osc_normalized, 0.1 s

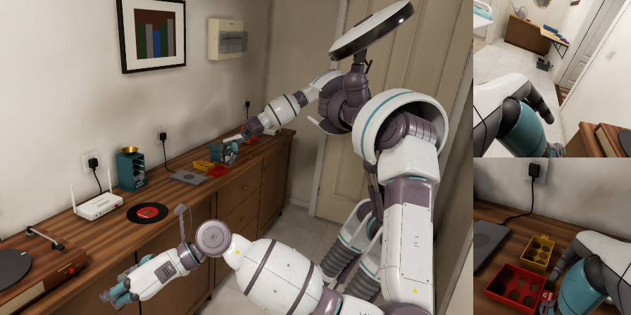R 375 -726 58, 22 21 -95, 70 -71 0, 21, tips 21 29 153, 22 87 154, 9 54 92. L 797 334 198, 71 -41 -57, -49 -87 0, 21, tips 21 -29 153, 22 -87 155, 8 -54 93. Base. Camera 656 960 771, -18 -91 -38, -98 18 5

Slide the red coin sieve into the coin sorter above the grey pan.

[0.000, 0.001, -0.043, 0.000, 0.000, 0.000, 0.65, 0.000, 0.000, 0.000, 0.000, 0.000, 0.000, 0.000, 0.000, 0.000, 0.000, 0.000, 0.000, 0.000, 0.000, 0.000, 0.65, 0.000, 0.000, 0.000, 0.000, 0.000, 0.000, 0.000, 0.000, 0.000, 0.000, 0.000, 0.000]
